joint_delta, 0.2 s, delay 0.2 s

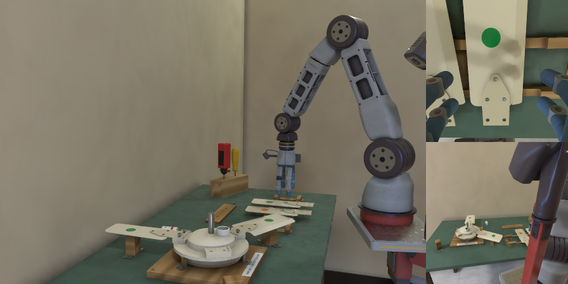R joints 35 16 134 0 30 65, 607 -216 882, 0 0 -100, -18 -98 0, 99, tips 19 -58 147, 18 58 147, -18 58 147, -18 -57 147. Torso joints 365. Base. Camera 702 1385 1264, 11 -99 -13, -99 -11 0

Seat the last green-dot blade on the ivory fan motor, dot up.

R496512497497490511499t500500500i500500500m500500500r500500500 B500500500
